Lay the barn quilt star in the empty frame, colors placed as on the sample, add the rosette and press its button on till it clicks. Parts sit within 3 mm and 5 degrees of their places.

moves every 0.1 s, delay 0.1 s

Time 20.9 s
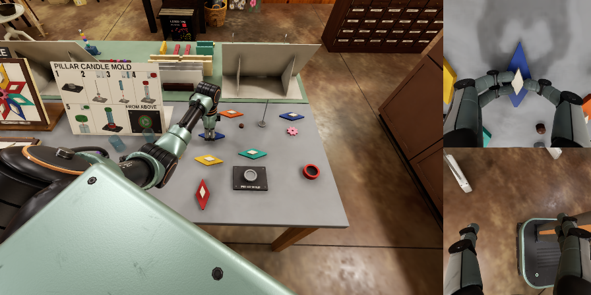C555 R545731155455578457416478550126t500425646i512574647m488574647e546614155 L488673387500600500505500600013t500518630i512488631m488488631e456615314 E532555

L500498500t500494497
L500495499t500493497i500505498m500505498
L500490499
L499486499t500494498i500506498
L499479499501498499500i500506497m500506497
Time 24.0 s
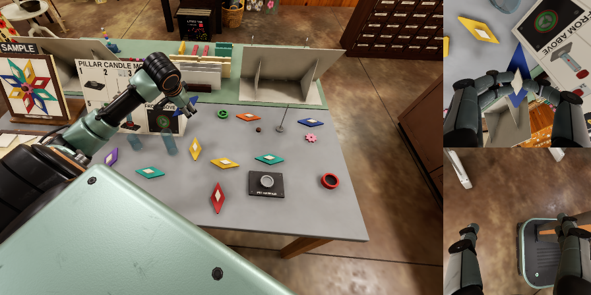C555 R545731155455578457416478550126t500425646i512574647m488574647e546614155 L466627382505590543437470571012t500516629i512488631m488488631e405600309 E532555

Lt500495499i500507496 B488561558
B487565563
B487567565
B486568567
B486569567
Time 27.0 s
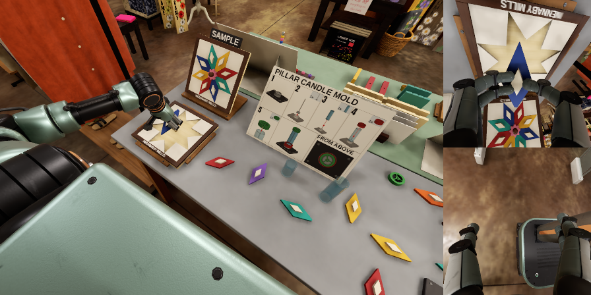C555 R545731155455578457416478550126t500425646i512574647m488574647e547614155 L446648378502595530410489542012t500517630i512488631m488488631e389581306 E532555

L491544498482483492500
L497538498488488495500
L500524499495494498500
L501512499
L501503499
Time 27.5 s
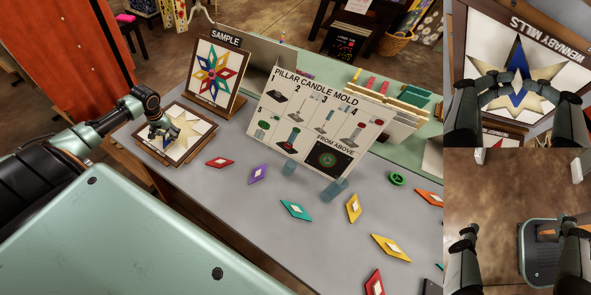C555 R545731155455578457416478550126t500425646i512574647m488574647e547614154 L444664377507599512403504525012t500517630i512488631m488488631e399598302 E532555

hold
hold
L500499500
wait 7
L500500499
L501501497500500501500
L501502495500499502500
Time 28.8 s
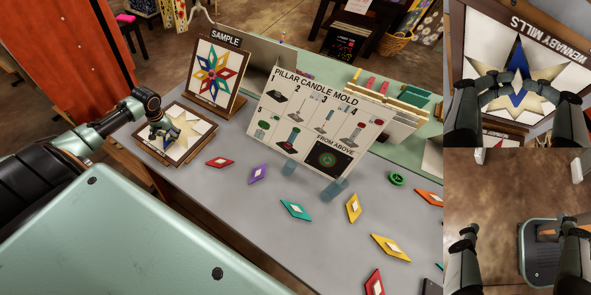C555 R545731155455578457416478550126t500425646i512574647m488574647e547614155 L444665377507599513403503525012t500517630i512488631m488488631e399599302 E532555

L501502495
L501503496
L501504498
L500504498
L500504499
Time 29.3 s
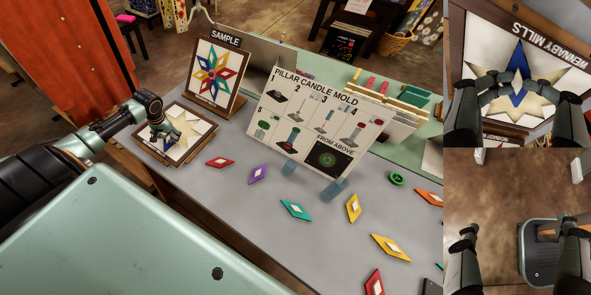C555 R545731155455578457416478550126t500425646i512574647m488574647e547614155 L444667375505599513403502524012t500517630i512488631m488488631e400600301 E532555

L499504499498500501500
L500504499496500501500
L500503499494500502500
L500504500493500502500
L500504501493500502500
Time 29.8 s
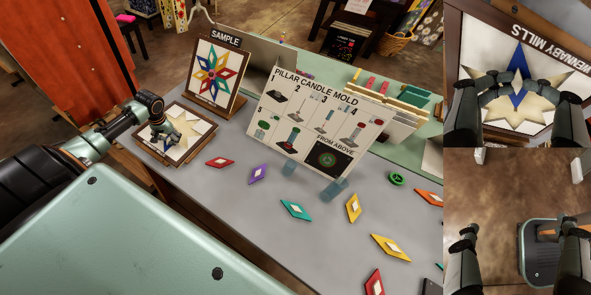C555 R545731155455578457416478550126t500425646i512574647m488574647e547614155 L444669375503600507403502524012t500517630i512488631m488488631e405604302 E532555

L500504500494500502500
hold
L500500499499500500500
hold
hold
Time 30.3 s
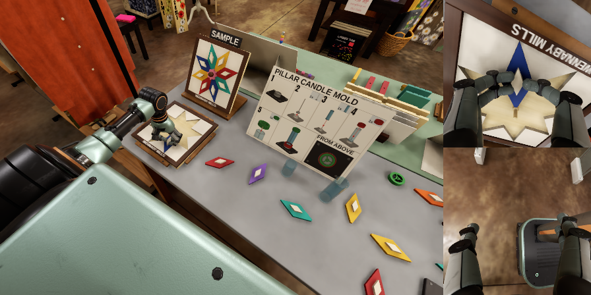C555 R545731155455578457416478550126t500425646i512574647m488574647e546614155 L444671375502600500403502524012t500517630i512488631m488488630e409606304 E532555

Lt500497498i500504497m500504498
Lt500499500i500501500m500501500
Lt500501500i500499500m500499500
Lt500503500i500497500m500497500
Lt500504500i500496500m500496500
Lt500505501i500494500m500493500
Lt500505501m500495500
hold
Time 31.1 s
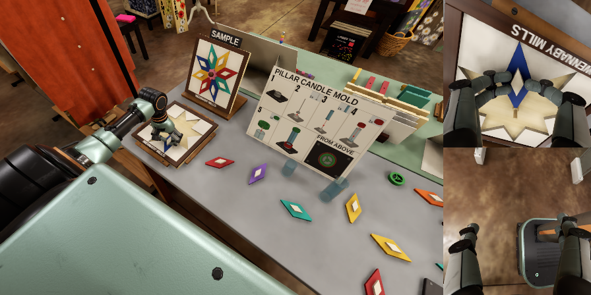C555 R545731155455578457416478550126t500425646i512574647m488574647e546614155 L444671375502600500403502524022t500521629i512482631m488482631e409606304 E532555

Lt500503500
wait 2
L500499500
L500497500t500500501
L500495500
L500491499t500502500i500496500m500496500
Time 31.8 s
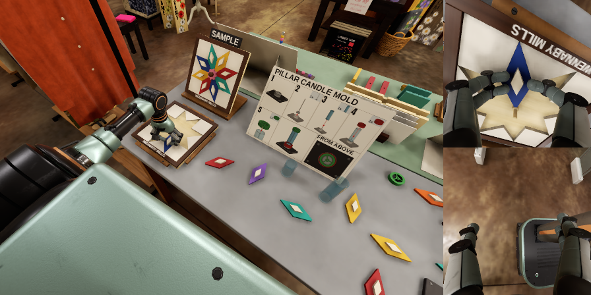C555 R545731155455578457416478550126t500425646i512574647m488574647e547614155 L444670375502600500403502524026t500524630i512481631m488481631e408606304 E532555

L500486499t500501500
L500477500502501500500
L501468500506503501500i500498500m500498500
L501461500512505502500
L501460500518506503500
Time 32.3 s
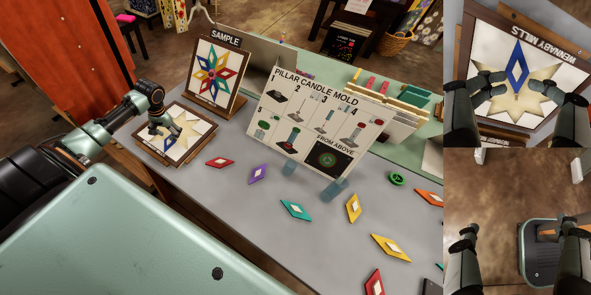C555 R545731155455578457416478550126t500425646i512574647m488574647e546614154 L444657376500600508404498528031t500525630i512477631m488477631e400597305 E532555

L503461500521507503500
L507467501517507502500
L509470503513507501500
L509471507510507501500
L514469512509508502500
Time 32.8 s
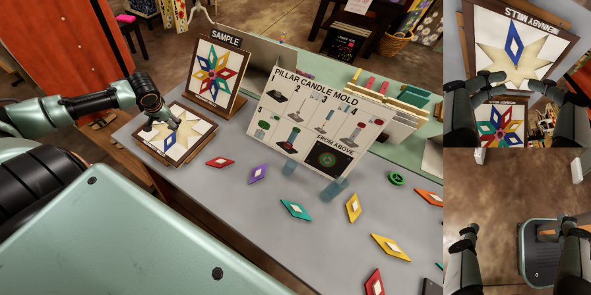C555 R545731155455578457416478550126t500425646i512574647m488574647e547614155 L447640378499593537408485537031t500525630i512476631m488477631e387567310 E532555

L519468518508509501500
L521471521506508501500
L518478520504506502500
L516486516502504501500
L512490511501503501500
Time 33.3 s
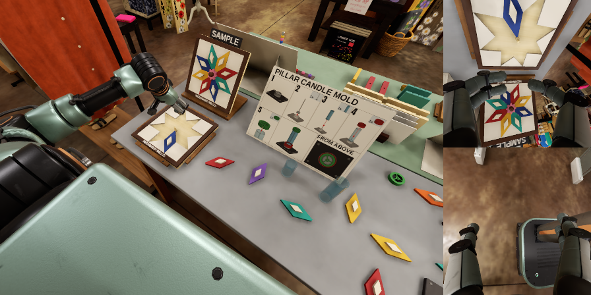C555 R545731155455578457416478550126t500425646i512574647m488574647e547614155 L456628388502590545414479546031t500525630i512476631m488476631e396587310 E532555

L507494505
hold
hold
hold
hold
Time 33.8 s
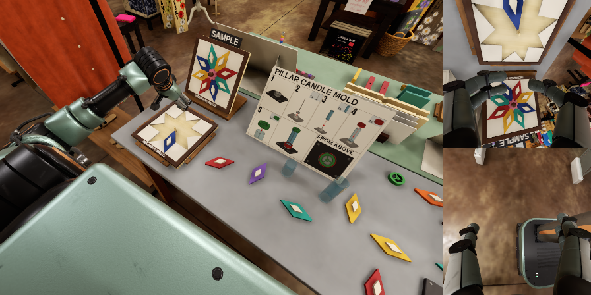C555 R545731155455578457416478550126t500425646i512574647m488574647e547614155 L458626389502589545414479547031t500525630i512476631m488476631e399591311 E532555

B500499498
B500494490
B500487478
L502498498500500501500 B499480465
B498473452
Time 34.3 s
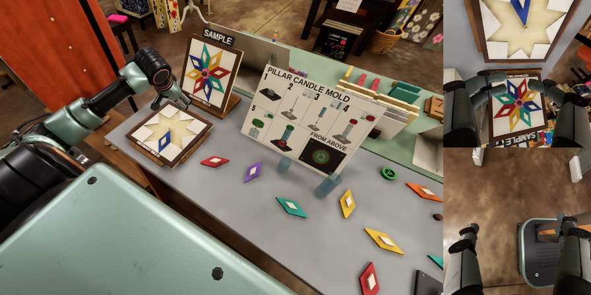C555 R546730155455578457416479550126t500425646i512574647m488574647e548614154 L458627389502590545414479547031t500525630i512476631m488476631e401591310 E532555

B498467442
B497462433
B497459428
L500499499 B496457423
B496455420
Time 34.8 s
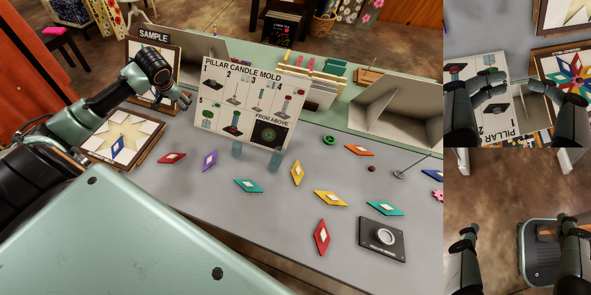C555 R545731155455578457416478550126t500425646i512574647m488574647e546614154 L457626389502590545415478547031t500525630i512476631m488476631e399592310 E532555

B495454418
B496455421
B497458426
B497461430
B497467441
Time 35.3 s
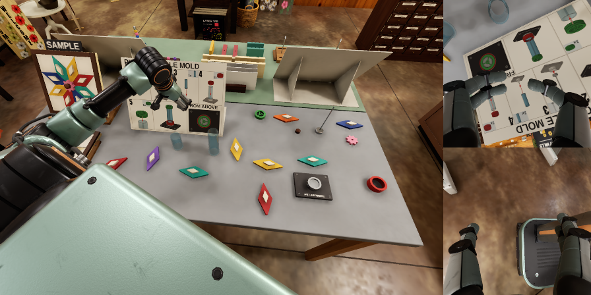C555 R545731155455578457416478550126t500425646i512574647m488574647e545614155 L457626389501589545415478547031t500525630i512476631m488476631e399592311 E532555

B498472449
B499478461
B499486474
B500492486
B503498492
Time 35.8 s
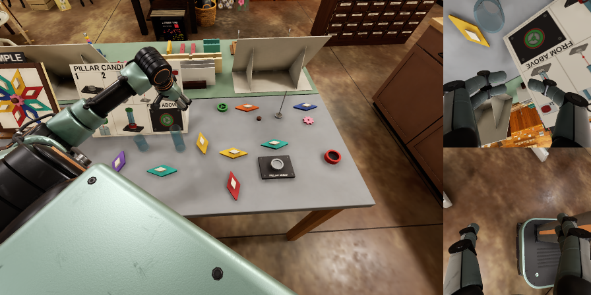C555 R545731156455578458416478550126t500425646i512574647m488574647e546614155 L457626389501589545415478547031t500525630i512476631m488476631e399592311 E532555

B509500487
B518500475
B526499461
B534498449
B540497440
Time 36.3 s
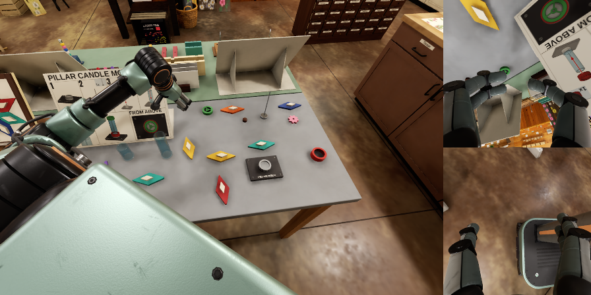C555 R546731156455578457416479550126t500425646i512574647m488574647e547614155 L458626389502589545415478547031t500525630i512476631m488476631e401592311 E532555

B546496432
B550495425
B552494421
B552494420
B553495420
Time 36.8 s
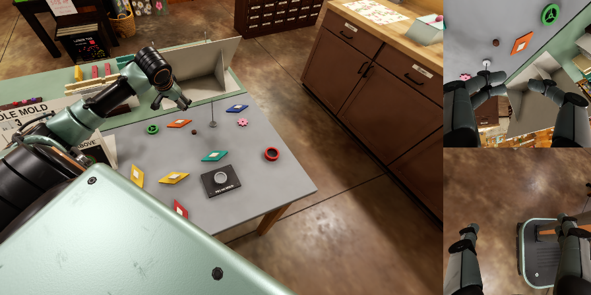C555 R546730155455578457416479550126t500425646i512574647m488574647e547614154 L458627389502590544415478547031t500525630i512476631m488476631e400592310 E532555

B551495422
B547496428
B542496435
B538497443
B530498455
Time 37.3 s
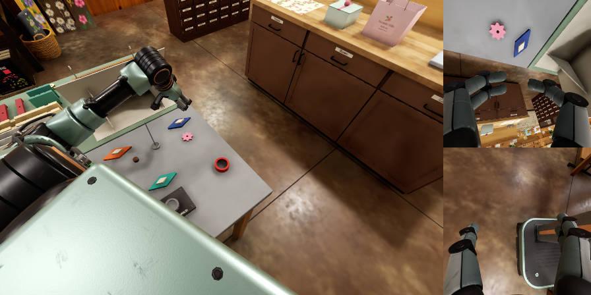C555 R545730155455578457416479550126t500425646i512574647m488574647e546614154 L457627389501590544415478547031t500525630i512476631m488476631e399592310 E532555

B523499466
B513499479
hold
hold
hold
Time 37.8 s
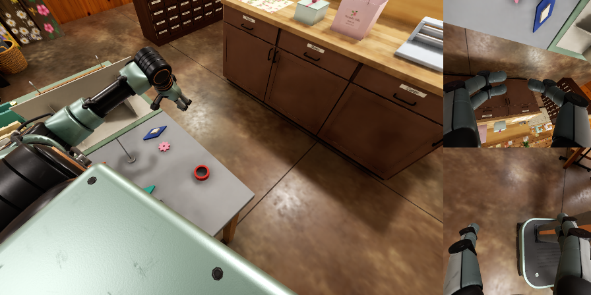C555 R545731155455578457416478550126t500425646i512574647m488574647e546614154 L457626389501590545415478547031t500525630i512476631m488476631e399591310 E532555

hold
hold
hold
hold
hold
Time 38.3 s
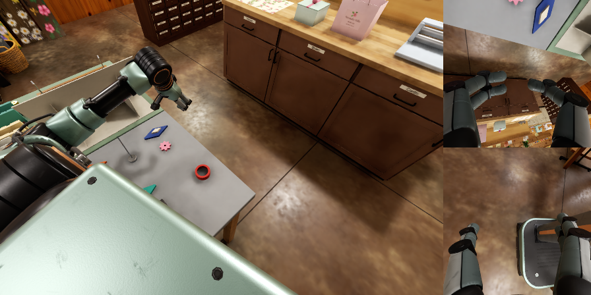C555 R545731155455578457416478550126t500425646i512574647m488574647e546614154 L457626389502590545415478547031t500525630i512476631m488476631e399592310 E532555

hold
L495502499500501500500
L488507501500502501500
L478514502500503503500
L470520502499505504500
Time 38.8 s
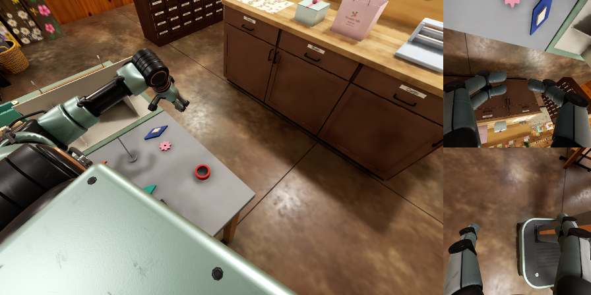C555 R545731155455578457416478550126t500425646i512574647m488574647e546614155 L453630390501590545416476549031t500525630i512476631m488476631e394585310 E532555

L461526503497507506500
L457529504495508508500
L459532505490509508500
L465533505486509506500
L475534504481508503500
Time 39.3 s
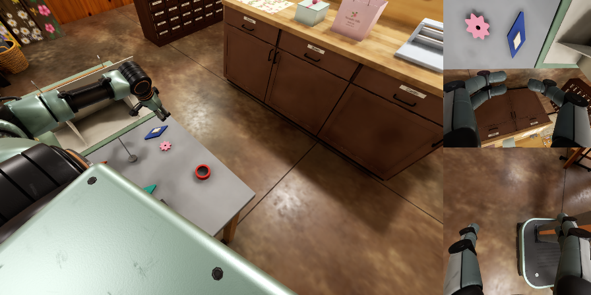C555 R545731155455578457416478550126t500425646i512574647m488574647e547614155 L433645392496595532427475564031t500525630i512476631m488476631e390579308 E532555

L485531503479506500500
L495530502480506498500
L498529501483505499500
L500527500489504500500
L501524499495503500500
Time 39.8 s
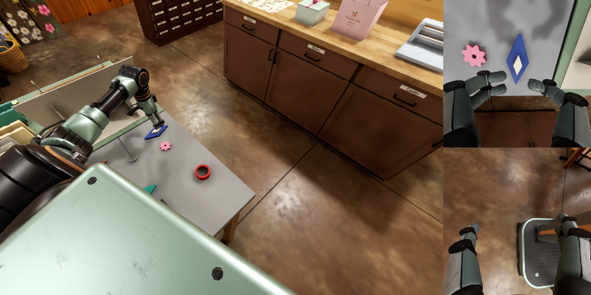C555 R545731155455578457416478550126t500425646i512574647m488574647e546614154 L428661392500600502434499575031t500525630i512476631m488476631e409598314 E532555

L500517498498502500500
L500508499
hold
L500500499
L500499499
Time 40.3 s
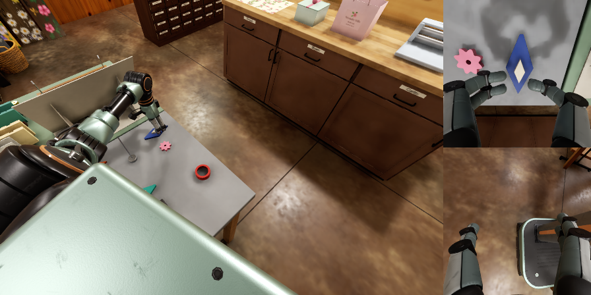C555 R545731155455578457416478550126t500425646i512574647m488574647e547614155 L428667392500600500435500576031t500525630i512476631m488476631e413601315 E532555

hold
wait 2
L497505498500499500500
L494511498
L495514498
L499512498
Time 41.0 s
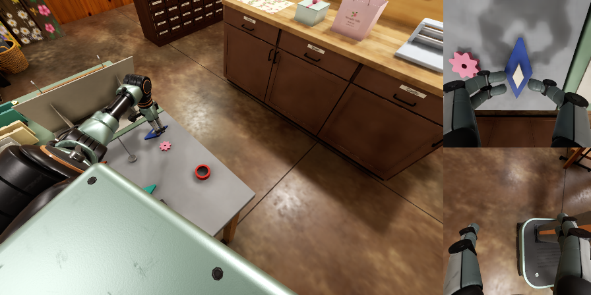C555 R545731155455578457416478550126t500425646i512574647m488574647e547614155 L426670392500600500435500576031t500525630i512476631m488476631e413601314 E532555

L501509499
L501506499
L500502500
hold
hold
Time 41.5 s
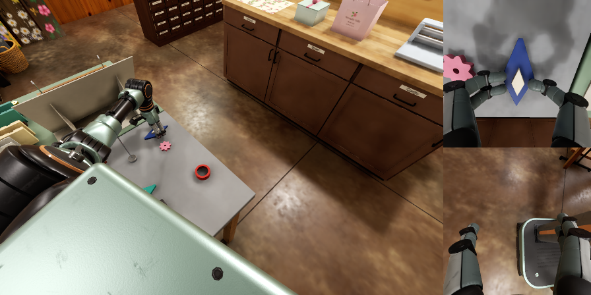C555 R545731155455578457416478550126t500425646i512574647m488574647e547614155 L427674392500600500435500576031t500525630i512477631m488477631e415603314 E532555

hold
Lt500494500i500505500m500505500
hold
Li500505500m500505500
Lt500497500i500505500m500505500
Li500505500m500505500
Lt500498500i500505500m500505500
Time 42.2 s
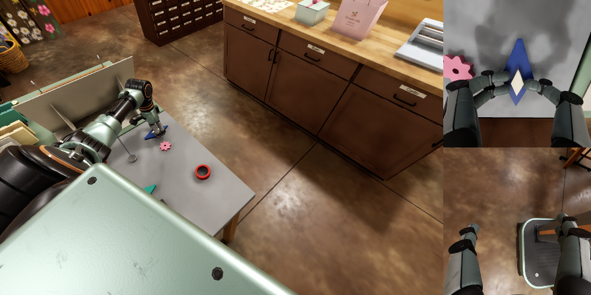C555 R545731155455578457416478550126t500425646i512574647m488574647e547614155 L427674392500600500435500576019t500519630i512483631m488483631e415603314 E532555

Lt500497500i500505500m500505500
Lt500496500i500505500m500505500
Lt500501500i500502500m500501500
Lt500499498i500502498m500502498
L500500499t500496497i500503498m500503498
Lt500493496i500504497m500504497
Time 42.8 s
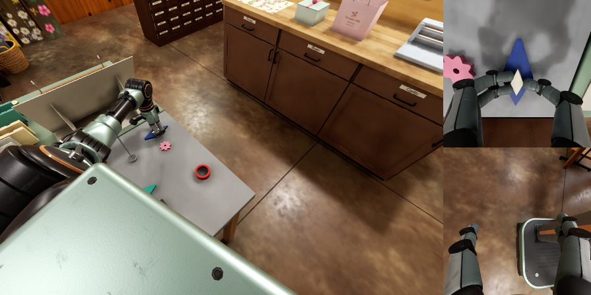C555 R545731155455578457416478550126t500425646i512574647m488574647e547614155 L427674392500600500435500576013t500518629i512487631m488487630e415603314 E532555

L500497499t500494497
L500495499t500493497i500505498m500505498
L500490499
L501485499t500494498
L501477500502498500500i500506497m500506497
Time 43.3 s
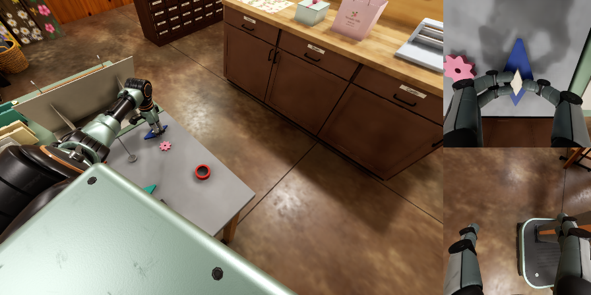C555 R545731155455578457416478550126t500425646i512574647m488574647e547614154 L426671392500600500435500576012t500516629i512487631m488487631e413601314 E532555

L501469500504495500500
L501463499508493501500
L504461498514491502500
L509460498519489502500
L514461499522488500500
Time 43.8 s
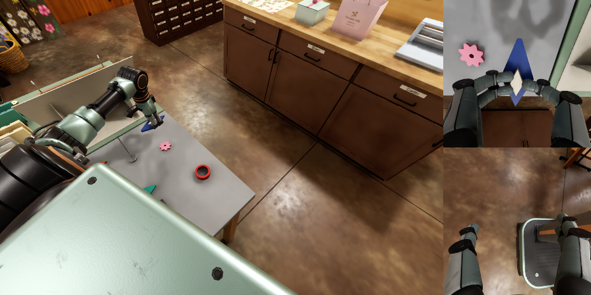C555 R545731155455578457416479550126t500425646i512574647m488574647e547614154 L428655392497599515427487567012t500516629i512487631m488487631e397590309 E532555

L524461499522486497500
L536462499519485493500
L545466497513483489500
L550472492506482485500
L548478480500482485500
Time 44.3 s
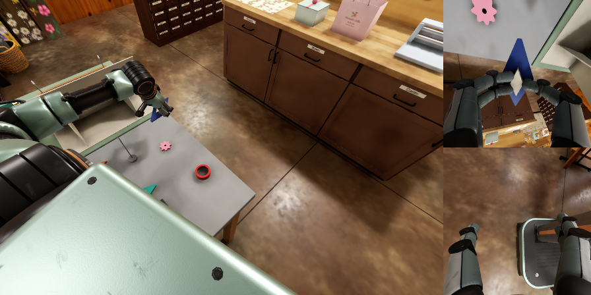C555 R545731155455578457416478550126t500425646i512574647m488574647e547614155 L444636392497590544410479538012t500516629i512487631m488487631e392582309 E532555

L541481466497484486500
L531483457497486489500
L519486456498489493500
L512490463499493496500
L508493472499496498500
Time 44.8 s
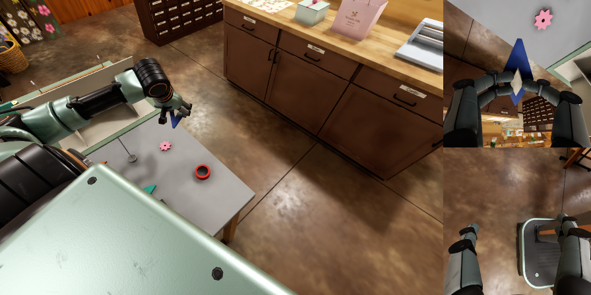C555 R545731155455578457416478550126t500425646i512574647m488574647e547614155 L461627374504591542401498515012t500516629i512487631m488487631e390577309 E532555

L505496483499498499500
L502498493499499499500
hold
hold
hold
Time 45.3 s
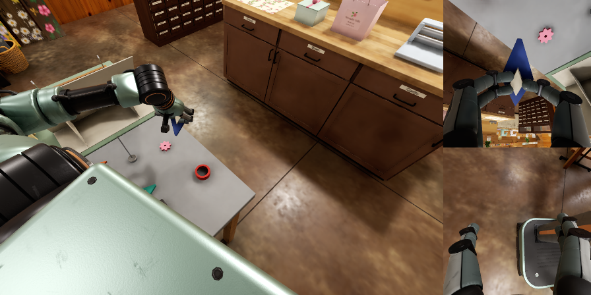C555 R545731155455578457416478550126t500425646i512574647m488574647e547614155 L462626368504591541401499512012t500516629i512487631m488487631e388571310 E532555

hold
hold
L501499500
hold
L500499500
hold
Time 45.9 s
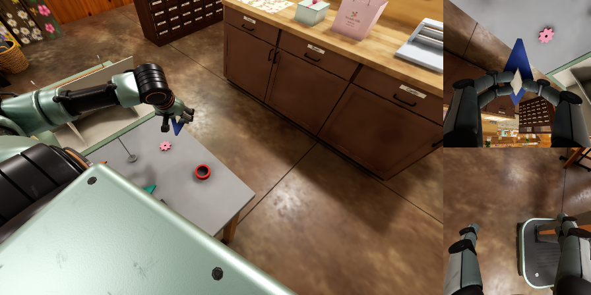C555 R545731155455578457416478550126t500425646i512574647m488574647e547614155 L462626368505591541401500512012t500516629i512487631m488487631e388571310 E532555

hold
Lt500495498i500507496
B496502507
B489505519
B481509533
B474512546
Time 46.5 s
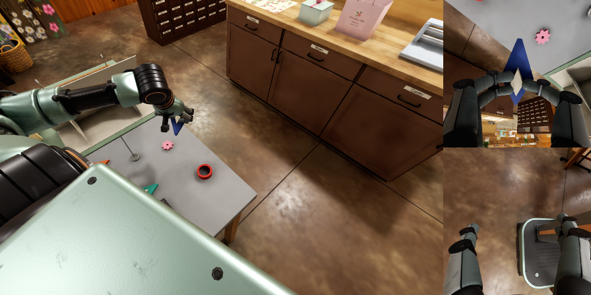C555 R544731155454578457416478550126t500425646i512574647m488574647e545614154 L462626368504591541401499512012t500516629i512487631m488487631e384571307 E532555

B467514558
B461516567
B457517573
B455518578
B454518579
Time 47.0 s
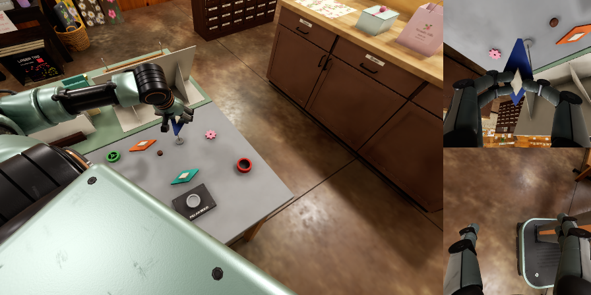C555 R545731155455578457416479550126t500425646i512574647m488574647e546614154 L462626368505591541401500512012t500516629i512487631m488487631e384571305 E532555

B455518579
B457517574
B462515566
B466514559
B474511547
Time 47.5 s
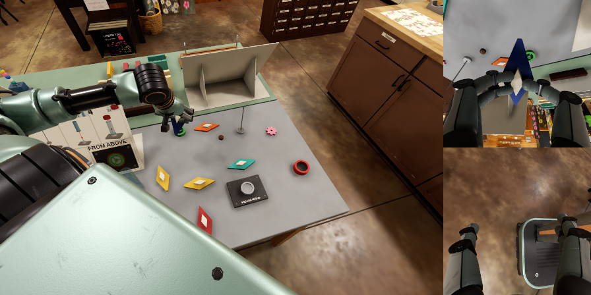C555 R546731155455578457416479550126t500425646i512574647m488574647e547614155 L463626368505591541401500512012t500516629i512487631m488487631e386571307 E532555

B481509535
B489505521
B495503509
B497505510
B494512522
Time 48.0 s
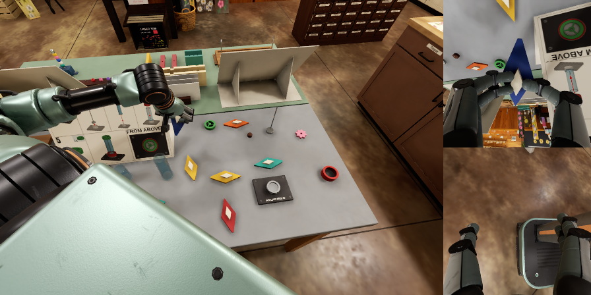C555 R546731155455578457416478550126t500425646i512574647m488574647e547614155 L463626368505591541401500512012t500516629i512487631m488487631e388571310 E532555

B488520537
Lt500496499m500507496 B483527550
B479533561
B476538570
B475539573
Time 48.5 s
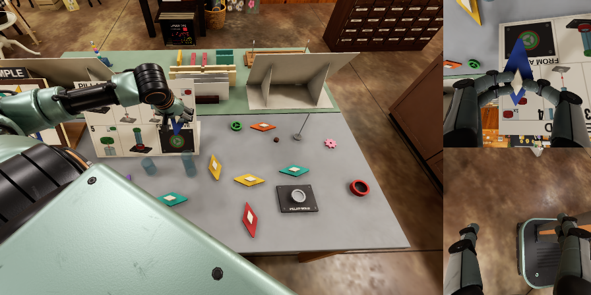C555 R545731155455578457416478550126t500425646i512574647m488574647e545614156 L462626368504591541401499512012t500516630i512488631m488488631e383571307 E532555

B474540578
B473541580
B473540578
B476537570
B479533563
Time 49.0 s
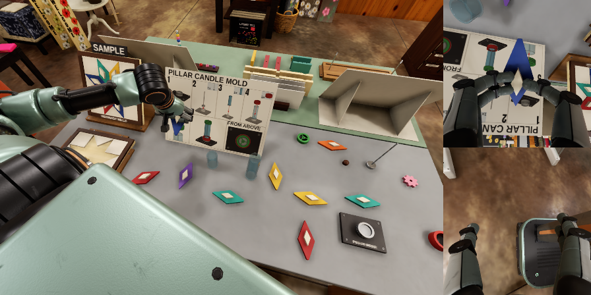C555 R546730155455578457416479550126t500425646i512574647m488574647e547614155 L463626368505591541401500512012t500516630i512488631m488488631e385571307 E532555

B482529555
B487522542
B491515528
B495508515
hold
